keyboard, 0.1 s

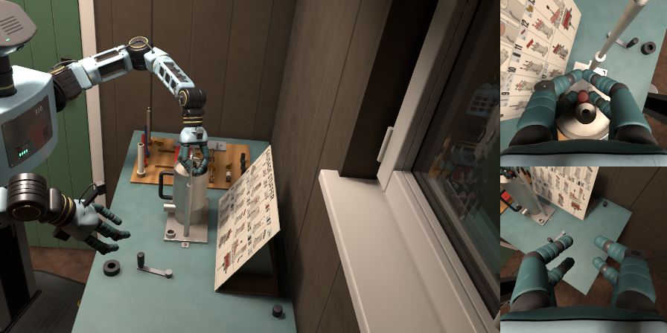R -200 723 737, 58 71 40, 57 0 -82, 28, tips 19 -22 131, 19 22 131, -19 22 131, -19 -23 131. L -61 851 1178, 15 87 -47, -95 0 -30, 0, tips 19 5 131, 19 -8 131, -19 -16 130, -19 14 130. Base. Camera 1870, 7 57 82, 99 -13 0

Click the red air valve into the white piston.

L> r7 index 0 -1 1 middle 0 -2 1 ring 0 1 1
